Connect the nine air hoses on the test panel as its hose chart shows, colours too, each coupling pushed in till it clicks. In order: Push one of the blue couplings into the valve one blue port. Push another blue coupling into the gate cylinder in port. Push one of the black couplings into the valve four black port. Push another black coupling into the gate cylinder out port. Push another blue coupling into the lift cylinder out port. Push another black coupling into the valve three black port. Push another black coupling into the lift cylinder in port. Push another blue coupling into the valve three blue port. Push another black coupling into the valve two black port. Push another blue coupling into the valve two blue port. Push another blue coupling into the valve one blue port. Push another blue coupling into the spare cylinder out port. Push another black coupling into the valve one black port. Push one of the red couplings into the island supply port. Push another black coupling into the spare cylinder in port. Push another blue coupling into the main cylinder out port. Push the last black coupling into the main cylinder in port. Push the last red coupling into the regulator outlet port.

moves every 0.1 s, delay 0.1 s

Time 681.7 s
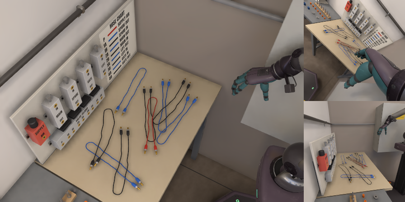C553 R593727429500600500403500526096t515488623i521606624m504606625r487607622l472604602e634642345

hold
B504501500
B515504500
B531508500
B545511500
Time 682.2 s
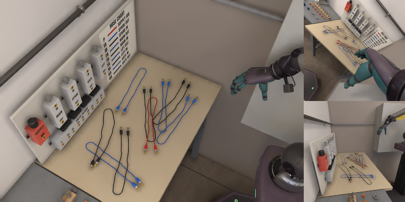C553 R591727429499600500404499526096t515488623i521606624m504606625r487607622l472604602e632642345

B554514501
B557515501
B556515501
B550513500
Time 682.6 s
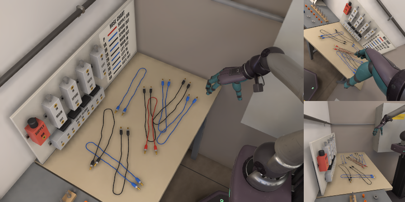C553 R566727429500600500403500526096t515488623i521606624m504606625r487607622l472604602e610642345

B540510500
B527507500
hold
hold
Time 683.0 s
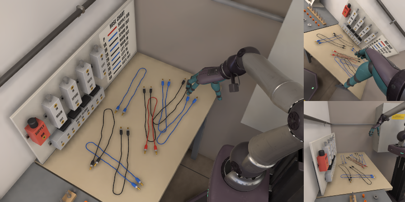C553 R549727429500600500403500526096t515488623i521606624m504606625r487607622l472604602e592642345

hold
hold
hold
hold
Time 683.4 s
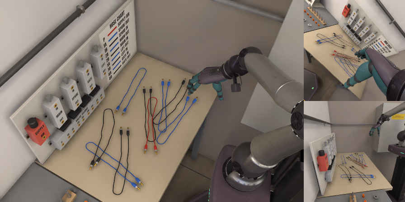C553 R551727429500600500403500526096t515488623i521606624m504606625r487607622l472604602e592642345

hold
hold
hold
Ri499500500m500493500r500499500
Ri497500500m500467494r500480501l501492504
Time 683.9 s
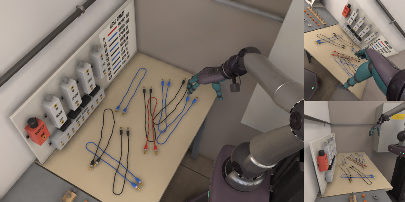C553 R551727429500600500403500526096t515488623i521606624m504606625r487607622l472604602e592642345

Ri495500500m501445473r501448487l503463506
Ri495500500m502450457r502438457l507439486
Rm502473461r502459447l506447460
Rr502487461l504474456
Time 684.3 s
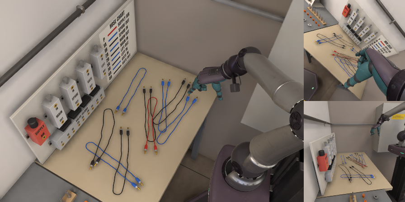C553 R551727429500600500403500526073t515488623i516605624m505547591r489544594l476551600e592642345

Rm500498493r501499488l500496474
Rm500499495r500500498l500500492
Rr500500498l501500498
Rt500504501i500492501r500500496l501501496
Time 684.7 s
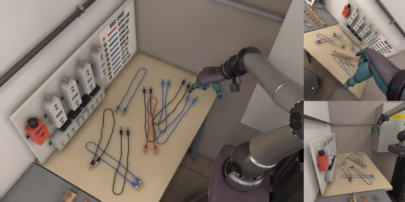C553 R551727429500600500403500526072t515488623i515605624m506543576r490540569l478538563e592642345

R497503502t500512502i500483502r500500497
R494505504t500512501i500484501
R494506504t500513500i500487500
Rt500510500i500488500
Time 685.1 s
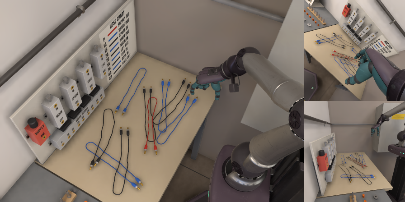C553 R550728429500600500403500526052t515500625i515588625m506543575r490540566l479539560e592642346

Rt500511500i500488500
Rt500512500i500488500
Rt500510500i500488500
R500500501t500510500i500493500
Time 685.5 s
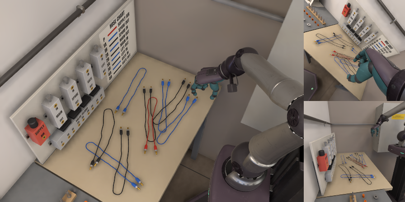C553 R549728430500600500403500526030t515513625i515574625m506543575r490540566l479539560e591641347

Rt500509500i500495500
Rt500510500i500496500
R501500501t500505498i501491498m500500499
R502502502500501498500t500502500i500498500
